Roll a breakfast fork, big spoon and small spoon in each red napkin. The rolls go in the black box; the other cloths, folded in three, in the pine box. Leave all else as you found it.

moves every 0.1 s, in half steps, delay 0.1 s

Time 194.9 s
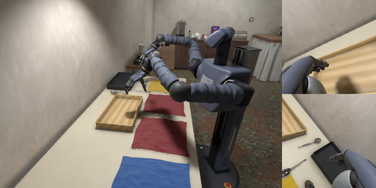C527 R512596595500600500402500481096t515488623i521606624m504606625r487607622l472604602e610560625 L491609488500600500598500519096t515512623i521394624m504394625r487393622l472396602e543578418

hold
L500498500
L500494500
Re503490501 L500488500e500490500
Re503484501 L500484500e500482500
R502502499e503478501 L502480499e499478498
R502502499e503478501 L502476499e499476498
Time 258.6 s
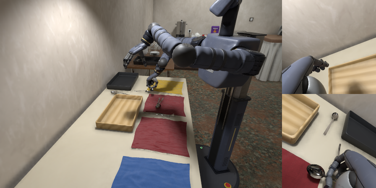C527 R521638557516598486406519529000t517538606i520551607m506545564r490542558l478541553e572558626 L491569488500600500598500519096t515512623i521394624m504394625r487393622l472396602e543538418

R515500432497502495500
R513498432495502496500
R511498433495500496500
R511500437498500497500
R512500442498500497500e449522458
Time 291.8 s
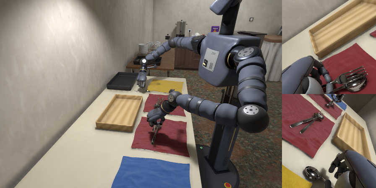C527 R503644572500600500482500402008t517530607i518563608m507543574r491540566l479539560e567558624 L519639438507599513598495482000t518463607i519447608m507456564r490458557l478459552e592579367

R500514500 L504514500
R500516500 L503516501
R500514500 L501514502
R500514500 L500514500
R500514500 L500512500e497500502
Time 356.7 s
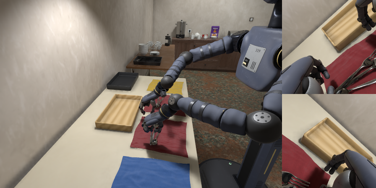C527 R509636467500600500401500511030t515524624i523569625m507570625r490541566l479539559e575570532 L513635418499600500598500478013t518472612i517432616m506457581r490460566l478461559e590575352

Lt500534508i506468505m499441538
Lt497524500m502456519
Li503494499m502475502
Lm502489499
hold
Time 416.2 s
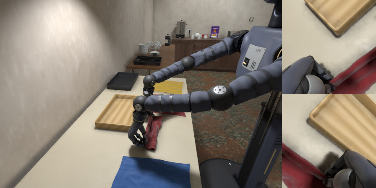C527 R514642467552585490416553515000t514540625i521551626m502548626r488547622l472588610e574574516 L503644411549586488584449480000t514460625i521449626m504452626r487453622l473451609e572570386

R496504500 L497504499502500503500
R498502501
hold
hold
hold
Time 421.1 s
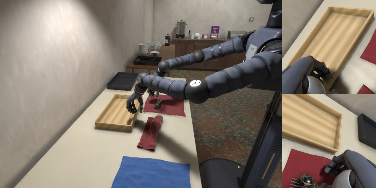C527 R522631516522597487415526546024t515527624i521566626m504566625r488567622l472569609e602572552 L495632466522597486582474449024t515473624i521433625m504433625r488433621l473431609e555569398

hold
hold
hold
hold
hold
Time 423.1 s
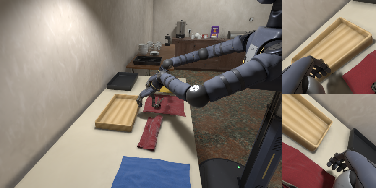C527 R523633543505600499402505519063t515508624i521586626m504586625r487586622l473584610e617571571 L509633486504600499598496481061t515492624i521415625m504415625r488415622l472413610e558577405

R501520537502498508500 L512518528501498506500e506508525
R500520531501500506500l499502499 L510518524500500504500
R498514524500500504500l499503499 L509512518500500504500
R499510514 L507508512
R501504506501500502500
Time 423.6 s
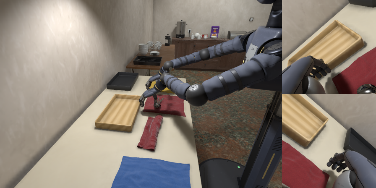C527 R522637551500600500402500517063t515508624i521586626m504586625r487586622l474582611e621572573 L512637493499600500598501483061t515492624i521415625m504415625r488415622l472413610e560579411

R500500500
hold
hold
R500504500 L500504500
R500510500 L498510501
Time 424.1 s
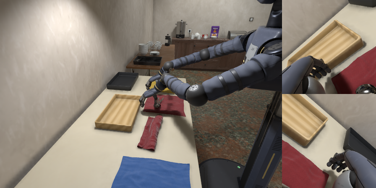C527 R522637552499600500402499517063t515508624i521586626m504586625r487586622l474582611e622573573 L512638493499600500598501483061t515492624i521415625m504415625r488415622l472413610e560579411

R498520501 L498518501
R497526499 L500526500
R497528499 L500530500
R498528501 L499528498
R500524500 L497522499
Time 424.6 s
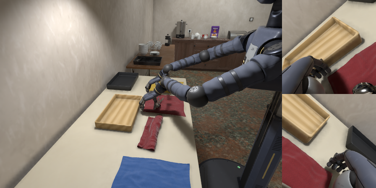C527 R522643552499600500402499517063t515508624i521586626m504586625r487586622l474582611e621575571 L512644493499600500598501483061t515492624i521415625m504415625r488415622l472413610e562582413

R500520500 L500520500
R500514500 L500516500
R500512500 L500512500
R500508500 L500508500
R499506498
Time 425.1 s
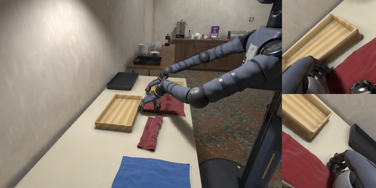C527 R522648552499600500402499517064t515507624i521586626m504586625r487586622l474582611e621577570 L511648493499600500598501483061t515492624i521415625m504415625r488415622l472413610e563583414

hold
L500506500
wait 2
R503504501t500505500i500497500m500496500r500496500l499504498 L502504499t501495500i500504500m500504500r500504500l500502500
R506504499t500506500i500496500m500495500r500495500l499503498 L505504497t501494500i500505500m500505500r500505500l500503500
R509504499m500495500l499503498 L506506499i500505500m500505500r500505500l500503499
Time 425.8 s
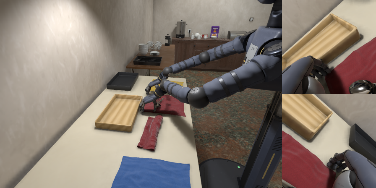C527 R522648552499600500402499517061t515509624i521585626m504585625r487585622l474583611e620577569 L512648494499600500598501482058t514490624i521417625m504416625r488417622l472414610e563584414

R507504500t501505500i500496500m500495500r500495500l499503498 L506506499t500495500i500505500m500505500r500505500l500503499
R507506500t501505500i500496500m500495500r500495500l499504498 L506506499t500495500i500505500m500505500r500505500l500503500
R507506500t501504500i500495500m500495500r500495500l499504498 L505506497i500505500m500505500r500505500l500505500
R507506500t501504500i500495500m500495500r500495500l499508498 L505506497t501496500i500505500m500505500r500505500l500506500
R507506500t500504501i500495500m500495500r500495500 L505506497t501496500i500505500m500505500r500505500
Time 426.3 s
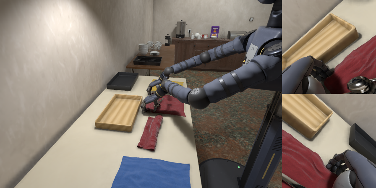C527 R524648551499600500402499517047t515515624i521579626m504577625r488577622l474583611e622578570 L513648493499600500598501483044t514484624i521425625m504424625r488424622l472420609e563584413

R506506499t500504500i500494499m500495500r500494500 L506506499i500505500m500505500r500505500l500505500
R507506500t500504500i500494499m500495500r500494500 L508506498t501497501i500505500m500505500r500505500l500505500
R507506500t501504500i500494500m500495500r500494500 L508506498t501497501i500505500m500505500r500505500l500505500
R509506499m500495500r500494500 L507506496500500500500t501497501i500505500m500505500r500505500l500505500
R509506499t500503500i500496500m500495500r500494500 L505506497t501496500i500505500m500505500r500505500l500505500
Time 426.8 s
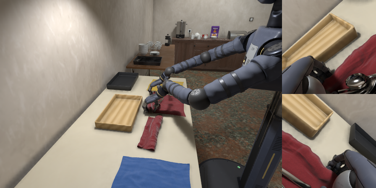C527 R525648551499600500402499517033t515522624i521570625m504569625r488568622l473590609e623578571 L515648493499600500598501482030t514477624i521432625m504432625r488432622l472428609e563585412

R507506500t500503500i500495500m500495500r500494500 L506506499t500496500i500505500m500505500r500505500l500505500
R507506500i500495500m500495500r500494500 L508506498t500496500i500505500m500505500r500505500l500505500
R509506499t500502501i500495500m500495500r500494500 L508506498t501496500i500505500m500505500r500505500l500505500
R509506499t500502501i500495500m500495500r500494500 L505506497t501496500i500505500m500505500r500505500l500505500
R509506499t500502501i500494500m500495500r500494499 L505506497t501496500i500505500m500505500r500505500l500505500
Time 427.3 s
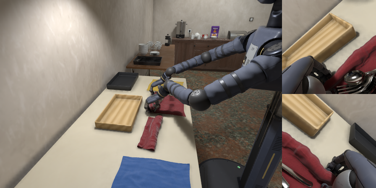C527 R527648551499600500402499517019t515528624i521563625m504561625r488559622l472590609e625578572 L517648493499600500598501482016t515471624i521440625m504440625r488440622l472436609e564585411

R507506500t500503500i500495500m500495500r500494499 L506506499i500505500m500505500r500505500l500505500
R506506499t500503500i500494500m500495500r500494500 L506506499t500496501i500506500m500505500r500505500l500505500e498498497
R504506500i500494500m500495500 Li500506500m500505500r500505500l501505500
Rt500502501i500494500m500494500r500495500 Lt500496500i500506499m500505499r500505500l501505500
Rt500503500i500493499m500494499r500496500 Lt500494500i500506499m500506500r500506500l500505500
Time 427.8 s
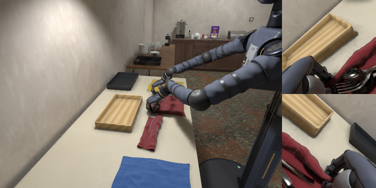C527 R528648550499600500402499517006t515533624i521556626m504554626r488551622l472590609e626578573 L518648493499600501598501482002t515465625i521448626m504447626r488448622l472444609e563585410

Rt500504500i500493499m500494500 Lt501494500m500505500l500505500
Rt501505500i500494499 Lt501493500i500503499l500505500
Lt501492499
Rt501506500 Lt502485495i499507498m500504498
Rt501508497i499495498m500497498 Lt503475490i499513495m501507496
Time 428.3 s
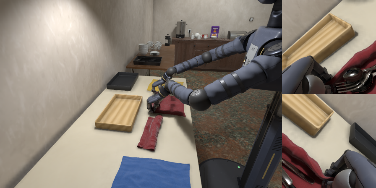C527 R529648550499600500402499517000t515535625i522549625m504548626r488547622l472590609e626578573 L518647493499600500598501482000t515463626i521450626m504452626r488453622l472451609e563585410

Rt502519493i498490496m501494497 Lt504467485i498518492m501510495
Rt504530487i498484493m501492495l500499500 L499508498t504467485
Rt504532486i498484492m501492495
hold
Ri499483492l500498500
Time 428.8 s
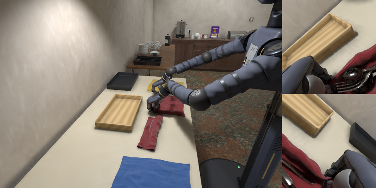C527 R529648550499600500402499517000t514537625i520549625m503546625r488547622l472589609e626578573 L518648493499600501598501482000t514461625i521450626m505453626r488453622l472451609e563585410

Rm502493496
hold
R501504502501500502500l500498500 L500506496
R501502502 L500502496499500503500
R501496502501500506500e507496508 L501498497501500506500
R504488502502500511500l500498500 L502490496501500509500
R504482502503500512500 L503484498502500511500
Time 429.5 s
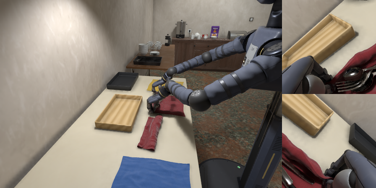C527 R529648550497600501402497517000t515538625i521549625m503546625r488547622l472585609e627578574 L518647492497600501598503482000t514461625i521450626m505453626r488453622l472451609e563585410

R505482501503500512500 L503482498503500512500
R505484501503502512500l500499500 L505482497501500513500
R507484500502500515500l500499500 L505482497502500515500
R509484499502500520500l500499500 L508484498504500519500
R513486499503500521500l500499500 L510484497503500521500
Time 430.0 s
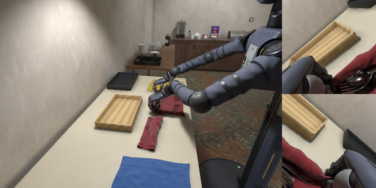C527 R529643551485599503403485517000t515538625i521549625m503546625r488547622l472583609e632579576 L519643492485599503597515482000t514461625i521450626m505453626r488453622l472451609e564586407

R515486498505500523500l500499500 L512484497505500523500
R517486497505500523500l500499500 L512486497505500523500e504506491
R517488497503500521500l500499500 L512488497505500523500e503504493
R513488499503500521500l500499500 L511486498503500521500
R511490498503500517500l500499500 L508490498503500517500
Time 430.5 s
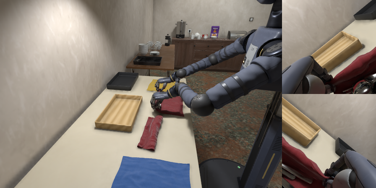C527 R533639550466594506408465516000t515538625i521549625m503546625r488547622l472581609e643584578 L521639492466594507592535483000t514462625i521450626m505453626r488453622l472451609e565588404

R508494498503500512500l500499500 L505494497502500511500
Rl500498500 L503498498501500506500
hold
hold
Rl500498500
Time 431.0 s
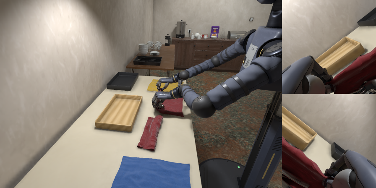C527 R534637550457590508411456516000t515538625i521549625m503546625r488547622l472579609e647587577 L522637491457590508588544484000t514462625i521450626m505453626r488453622l472451609e566589403

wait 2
Rl500498500
hold
R503500501499500503500 L502500499499500503500
R504500500500500504500l500498500 L503500498
R509502499501500506500 L510502497501500506500
R513504499502500508500 L512502497501500509500
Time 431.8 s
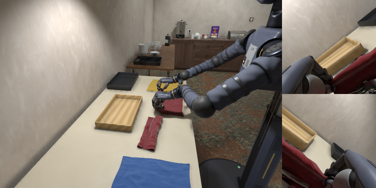C527 R534637550456589508412455516000t515538625i521549625m503546625r488547622l472575609e648587577 L522637491456589508588545484000t514462625i521450626m505453626r488453622l472451609e566589403

R515506498503500512500l501498500 L517504497502500511500
R517506497502500515500e526516493 L519504496503500512500
R517506497501500513500e525516492 L519506496501500513500
R517506497503500512500l500499500 L519504496501500513500
R515506498503500512500 L517504497503498512500
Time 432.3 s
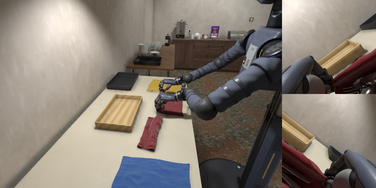C527 R538639549447584509417446515000t515538625i521549625m503546625r488547622l473573609e654591575 L526638491447584510583554485000t514462625i521450626m505453626r488453622l472451609e569592403

R517506497503500512500l500499500 L517506497503500512500
R515508498502500511500l500499500 L517508497502500511500
R515508498502500511500 L517510497502500511500
R515510498502500511500l500499500 L517510497502500508500
R515510498501500509500l500499500 L517510497502500508500e505506504
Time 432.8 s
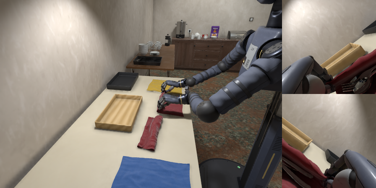C527 R541640549438578511423437514000t515538625i521549625m503546625r488547622l473572609e661596571 L530639490439578511577562486000t514462625i521450626m505453626r488453622l472451609e572595403

R513510499502500508500 L514510496501500509500
R512510497501500506500l500499500 L512512497501500509500
R512510497501500506500l500499500 L511512496501500506500
R511510498 L510512497500500504500
R509508499500500504500l500499500 L508510498500500504500
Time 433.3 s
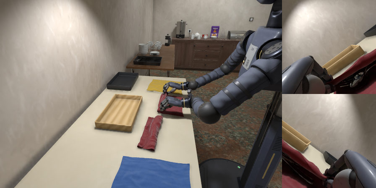C527 R545643548433573512428432513000t515538625i521549625m503546625r488547622l472570609e666600568 L534642489433573512572568487000t514462625i521450626m505453626r488453622l472451609e574597404

R504504500l500498500 L504508500
hold
hold
Rl500498500
L502500499
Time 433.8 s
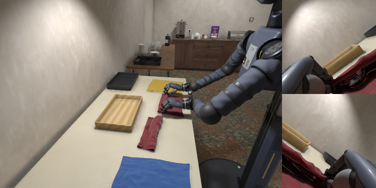C527 R546644548431572512429430513000t515538625i521549625m503546625r488547622l472568609e667601566 L535644489432572512571569487000t514462625i521450626m505453626r488453622l472451609e575598405

Lm500508495
Rt503523490i498488495m501498498r499504500 Lt503475489i499512495m500503497r500496500l499496501
Rt501505496i500504499m500510500r499513501l500502500 Lt502494496i500495500m500490500r500490500l498487501
Rt501490499i500516500m500517501r500517501l500504500 Lt501510499i500485500m500480502r499478502l500482500
Rt501486500i501517500m500519500r500519501 Lt500515499i499483499m501484500r500484500
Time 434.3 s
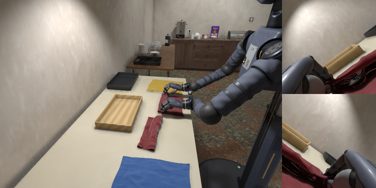C527 R546644548431572512429430513000t514539623i520553626m504552625r487555622l472568609e667601566 L535644489432572512571569487000t515459624i522447626m504448625r488446622l471444610e575598404

Rt500484502i501516500m501514500r501510499 Lt500517501i499485499m500486500r500492499
Rt500493501i500507500r500505499 Lt500508501i500493500m501494499r500496499l501494499
Li500498500m500497500
Ri500499500 Ll500497500
R500500500 Li500501500
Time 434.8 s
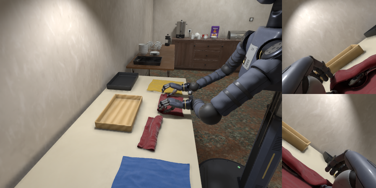C527 R546644548431572512429430513029t515525624i521568625m504569625r487569622l472570609e667601567 L535644489432572512571569487029t515475625i521431625m504431625r487431622l472429609e575598404

Rm500499500
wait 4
R502500499
R506500499 L504500500
R511500498 L511500498
R512498497 L514498496
R517498497501500497500 L516498495499500498500
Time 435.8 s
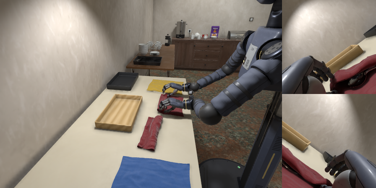C527 R547644548431572512429430513028t515525624i521568625m504568625r487569622l472570609e668601567 L536643489432572513571569487029t515475625i521432625m504431625r487431622l472429609e575599404

R520500498 L519500496
R521500497501500497500 L519500496501500497500
R519496496498500497500 L520498498500500496500
R519494496499500494500 L519494496499500494500
R521494497498500489500 L520494495498500489500
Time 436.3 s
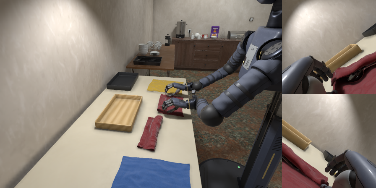C527 R552643547434574512427433513028t515525624i521568625m504568625r487569622l472570609e672599568 L541643488434574512573567487029t515475625i521432625m504431625r487431622l472429609e576600403

R521492497497500488500 L520492495497500488500e495496496
R519490496497500488500 L520492498497500488500
R514494496498500489500 L515494498498500489500
R511496498500500493500 L508496498
R506498499500500496500 L504498500498500497500
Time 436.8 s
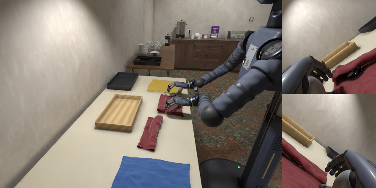C527 R557642546441580510421440514028t515525624i521568625m504568625r487569622l472570609e673594573 L546642487442580511579559486029t515475625i521432625m504431625r487431622l472429609e576599401

L503498501499500498500
hold
L500500500
Rt500497500i500503500m500503500r500503500l500503500 Lt500502500i500498500m500498500r500498500l500498500
R502498499499500498500t500489500i500512500m500512500r500511500l500512500 L502500499501500497500t500510500i500489500m500490500r500490500l500490500
R504496500499500494500t500485500i500515500m500515500r500512500l501513500 L504498500500500493500t500515500i500485500m500485500r501488500l501488500
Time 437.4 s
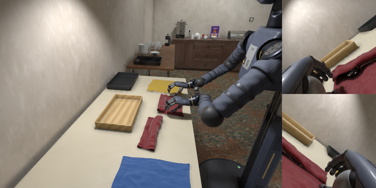C527 R558642546443581510420442514031t515523624i521570625m504570625r487570622l472572609e673593574 L547641487442581510580558485031t515476625i521431625m504430625r487430622l472428609e576599401

R511494498498500485500r500512500 L511494498498500485500r501488500
R516492495497500479500l500505500 L514492496495500480500l501495500
R519490493495500473500l500503500 L517490497493500474500l500496500
R522492494496500470500 L518490499494500471500e491490496
R522492494495500468500 L518492499495500468500e490490499
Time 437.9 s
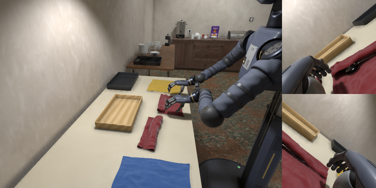C527 R562640544458590508411457516058t515510624i521583625m504583625r487584622l472586609e671588579 L551640486458590508589543484059t515490625i521417625m504416625r488416622l473415609e575599400

R520494495495500468500 L517494497495500468500e493492500
R519496493493500469500 L517496497495500468500
R519500493493500469500 L517500497493500469500
R516502495493500469500e472480512 L515502498494500471500
R513504494494500471500e470482509 L514504501495500473500
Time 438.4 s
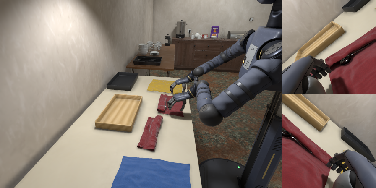C527 R569640543485599503403484518059t515509624i521583625m504583625r487584622l473586609e665580584 L556640485485599502597515482059t515491625i521417625m504416625r488416622l473414609e573597400

R510502497497500479500e479490503 L509502499497500479500
R507502496498500485500 L504502500498500485500
L502502499
R502500499
hold
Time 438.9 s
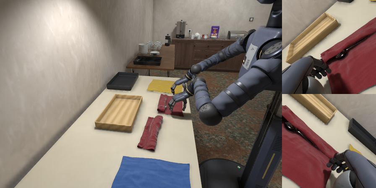C527 R571640542499600500402499518059t515509624i521583625m504583625r487584622l473586609e660578585 L559640485499600500598501482059t515491625i521417625m504416625r488416622l473414609e573596400

hold
R501504502 L502504499
R503510501 L502510499
R506520499 L501520497
R508526498 L501524497
R506524499 L501524497
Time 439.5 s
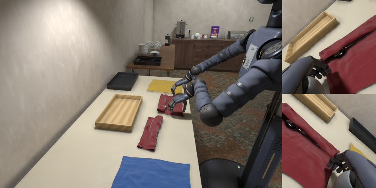C527 R572643542499600500402499518059t515509624i521583625m504583625r487584622l473586609e661579584 L559643485499600500598501482059t515491625i521417625m504416625r488416622l473414609e574597400

R503520501 L501520497
R503518501 L502518499
R502514499 L500514500
R500508500 L500510500
R498506501 L500506500
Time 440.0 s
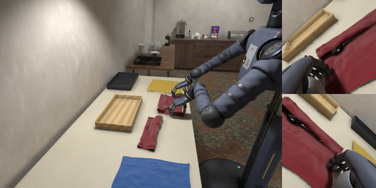C527 R573648542499600500402499518059t515509624i521583625m504583625r487584622l473586609e662581583 L559648485499600501598501482059t515491625i521417625m504416625r488416622l473414609e576599399

hold
Rt500501500
Lt500499499
Rm499501501
Rt500506500i500496500m500496500r500496500l500497500 Lt500496500i500504500m500504500r500504500l500503500
R498506501i500495500r500495500l500496500 L497506499t500494500i500505500m500505500r500505500l500504500
R494506501i500495500m500495500l500496500 L496506500i500505500l500504500
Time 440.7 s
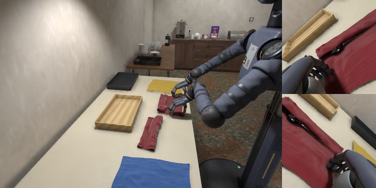C527 R573648542499600500402499518057t515509624i521582625m504582625r487582622l473584609e662581583 L559648485499600501598501482057t515490624i521418625m504418625r488418622l473416609e576599399

R492506502t500506500i500495500m500496500r500495500l500496500 L491506501i500505500m500505500r499505500l500504500
R492506502i500495500m500496500r500495500l500496500 L489506502t500495500i500505500m500504500r499505500l500504500
R492506502t500506500i500495500m500496500r500494500l500496500 L491506501t500495500i500505500m500504500r500506499l500504500e492494502
R492506502t500501500i500495500m500496500r500494500l500496500 L491506501t500495500i500505500m500504500r500506499l500504500
R492506502i500495500m500496500r500494500l500496500 L491506501t500494500i500505500m500504500r500506500l500504500
